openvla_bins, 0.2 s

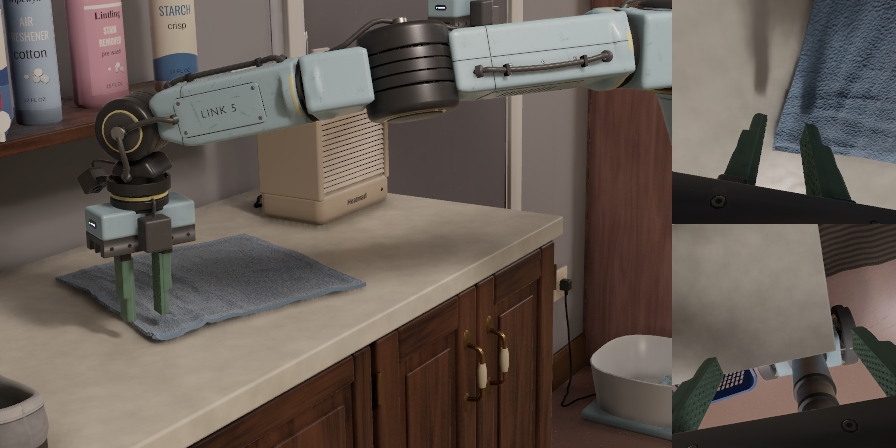R 186 -218 1663, 4 96 27, 59 -23 77, 110. L -216 93 1266, 0 96 29, 82 -17 55, 30. Camera 1294, -4 -96 -27

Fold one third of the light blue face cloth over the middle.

128 128 128 128 128 128 255 127 131 130 128 128 128 69
